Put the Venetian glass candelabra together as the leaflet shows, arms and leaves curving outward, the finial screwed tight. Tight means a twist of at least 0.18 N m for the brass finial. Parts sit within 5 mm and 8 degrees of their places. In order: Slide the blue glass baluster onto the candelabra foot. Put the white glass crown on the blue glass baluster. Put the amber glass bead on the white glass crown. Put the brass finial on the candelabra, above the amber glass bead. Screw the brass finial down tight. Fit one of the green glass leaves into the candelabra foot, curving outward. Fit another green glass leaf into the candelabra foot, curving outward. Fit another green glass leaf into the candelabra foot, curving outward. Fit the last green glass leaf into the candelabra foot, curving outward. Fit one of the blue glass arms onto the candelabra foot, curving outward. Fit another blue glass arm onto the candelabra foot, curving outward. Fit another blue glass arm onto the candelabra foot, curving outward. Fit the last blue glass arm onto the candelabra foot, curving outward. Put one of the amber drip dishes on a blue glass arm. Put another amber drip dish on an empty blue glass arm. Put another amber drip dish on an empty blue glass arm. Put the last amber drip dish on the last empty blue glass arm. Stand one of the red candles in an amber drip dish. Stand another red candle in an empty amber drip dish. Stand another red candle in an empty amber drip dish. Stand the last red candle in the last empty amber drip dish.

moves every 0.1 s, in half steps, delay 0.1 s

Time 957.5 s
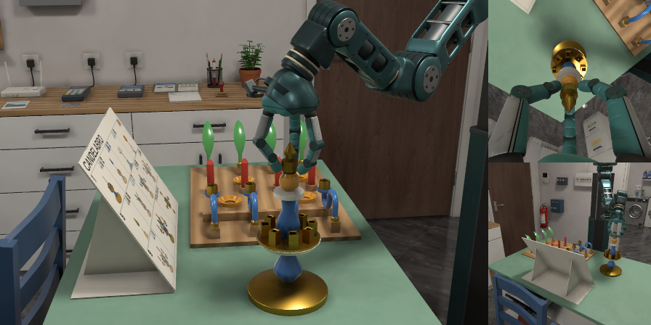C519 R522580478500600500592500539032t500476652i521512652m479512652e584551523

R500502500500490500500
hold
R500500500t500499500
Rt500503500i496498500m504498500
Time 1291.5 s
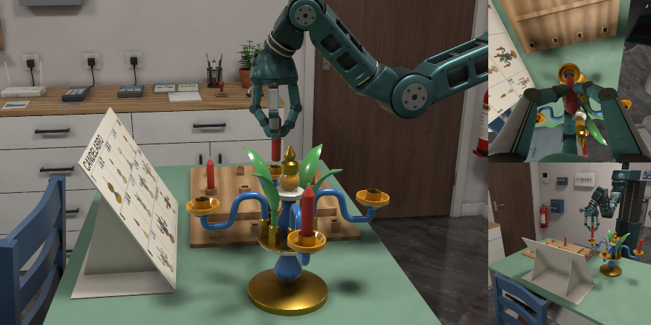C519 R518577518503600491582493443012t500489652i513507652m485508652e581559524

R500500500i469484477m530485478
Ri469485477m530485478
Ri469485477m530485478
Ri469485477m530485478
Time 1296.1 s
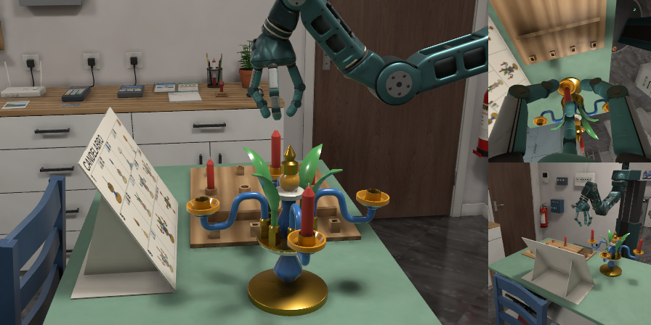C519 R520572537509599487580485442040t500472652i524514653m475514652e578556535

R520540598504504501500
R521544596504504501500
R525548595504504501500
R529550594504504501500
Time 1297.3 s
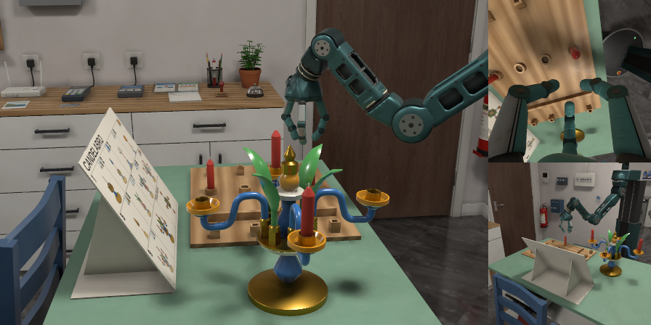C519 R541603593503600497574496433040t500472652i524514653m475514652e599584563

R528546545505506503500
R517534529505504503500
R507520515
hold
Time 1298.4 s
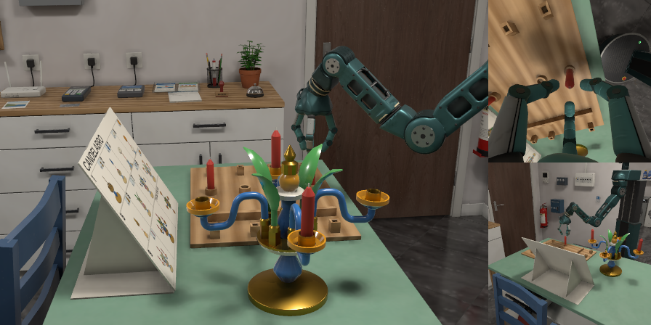C519 R546613602500600500571500430040t500472652i524514653m475514652e608592565

R500552498
R502542500
R502532500
R500516500
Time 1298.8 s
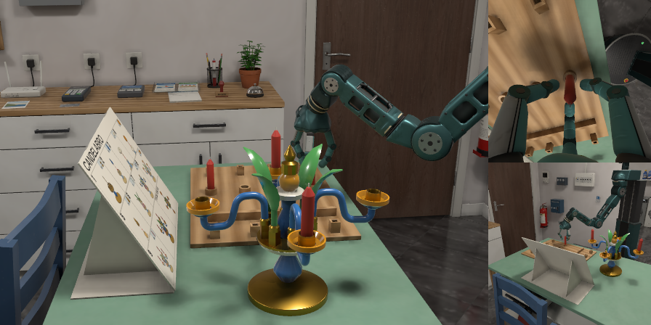C519 R546624601500600501571500430040t500472652i524514653m475514652e612595563

hold
R500500500
hold
Rt500502500i497498500m501499500
Rt500504500i495497500m503498500
Rt500504500
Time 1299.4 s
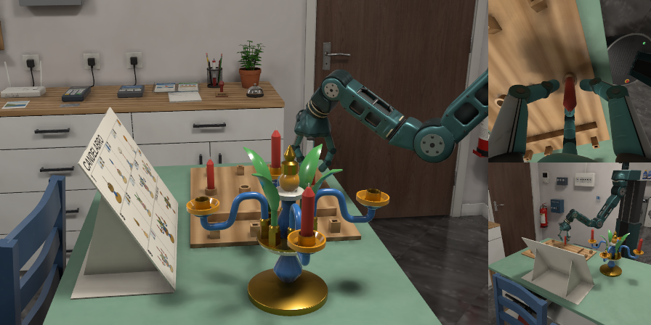C519 R546626601500600501571500430038t500473652i523513653m475514652e613596563

Rt500504500i495497499m503498500
Rt500504500i495497499m503498500
Rt500504500i495497500m503498500
Rt500504500m503498500
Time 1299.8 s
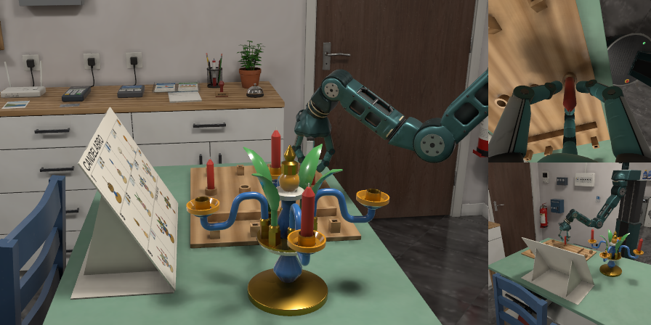C519 R546626601500600501571500430028t500478652i517510652m479512652e613596563

Rt500504500i496498500m503498500
Rt500504500i496497500m503498500
Rt500504500i496497500m503498500
Rt500504500i496498500m504498500
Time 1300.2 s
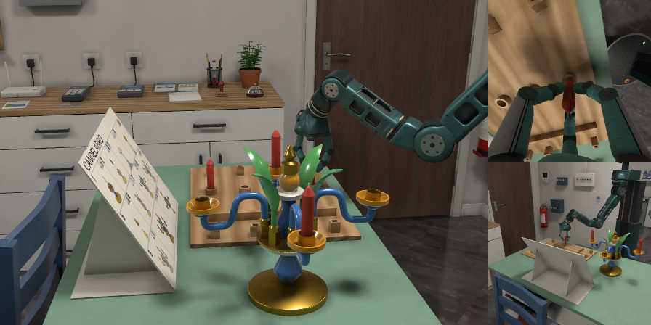C519 R546626601500600501571500430018t500483652i513508653m482510652e613596563

Rt500502500m504498500
Rt500505498i493496496m506496497
Rt500514492i481489487m518490489
Rt500521487i473484479m526485481
Rt500517491i478488485m521488487
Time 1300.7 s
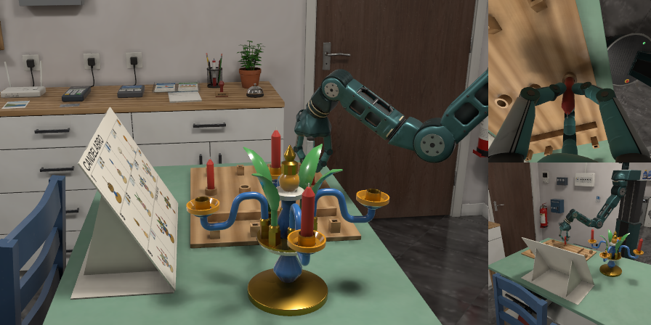C519 R546626601500600501571500430014t500485652i511506652m484509652e612596563

R500498500
R500484500
R500466500t500516491
R498456498
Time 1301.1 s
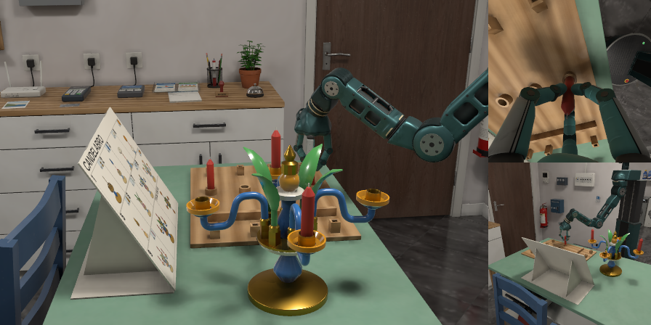C519 R546624601500600501571500430013t500486652i510506652m485509652e612596563

R495454495498500498500
R486444485497498495500
R475432471494496493500
R463426455493496489500
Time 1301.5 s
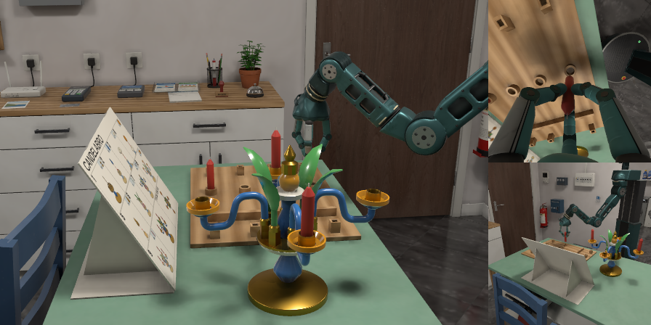C519 R544614599502600499572498431012t500486652i510506652m485509652e608592564

R462426447493496489500
R466436448493496489500
R477452460494496491500
R487472478
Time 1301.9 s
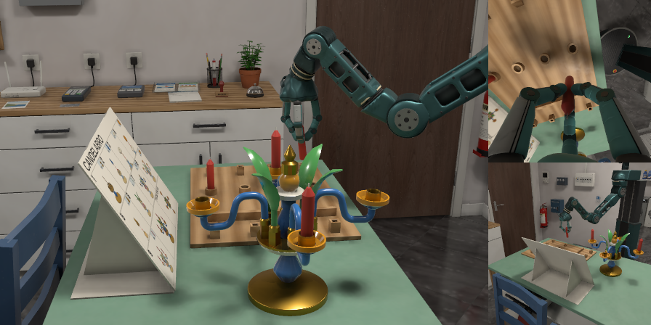C519 R537600589509599495573490433012t500486652i510506652m485509652e596581563

R496490493
hold
hold
B500500501
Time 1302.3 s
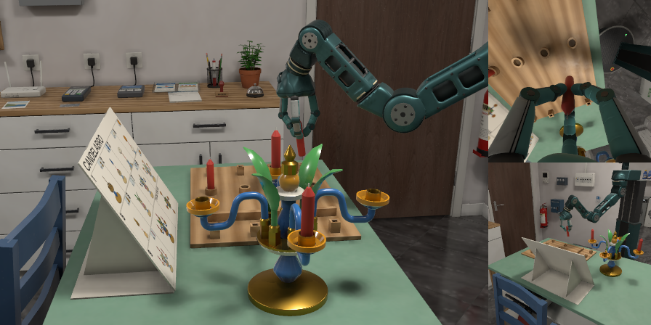C519 R536598587511599494574488434012t500486652i510506652m485509652e593578562

Ri480488486m520488487 B497500508
B491500521
R502498498 B484499538
B478499556
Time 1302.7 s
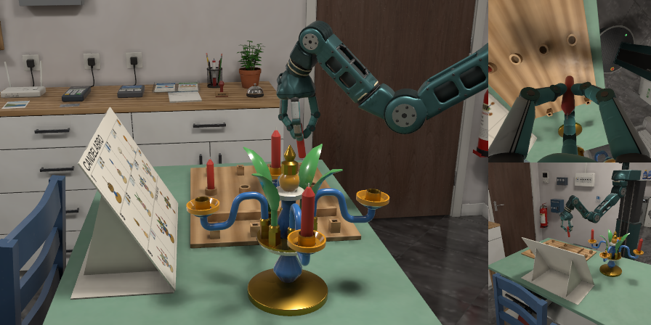C519 R536598583511599494575488435013t500486652i510506652m485509651e594578561

R505496493 B473498569
B469497580
R499500496 B467497587
B467496587
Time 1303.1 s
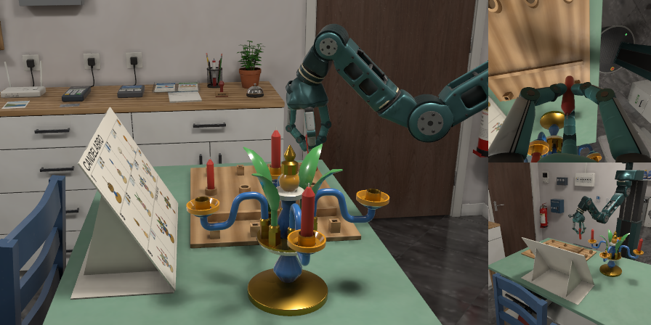C519 R541598554512599496586488450013t500486652i510506652m485509651e601578544

B467496585
B469496579
B472497568
B477497555
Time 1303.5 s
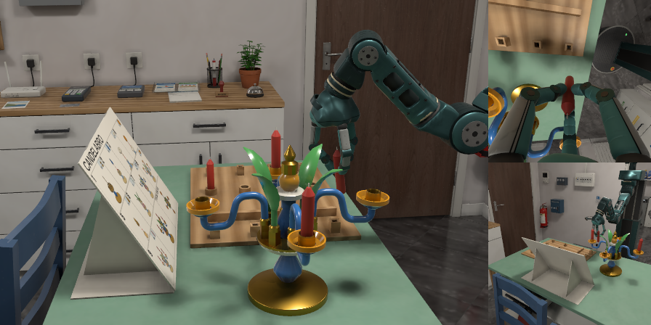C519 R553598520512599499595488470013t500486652i510506652m485509651e613578523

R499500504 B483498540
R497502505 B490498523
R495502505
hold
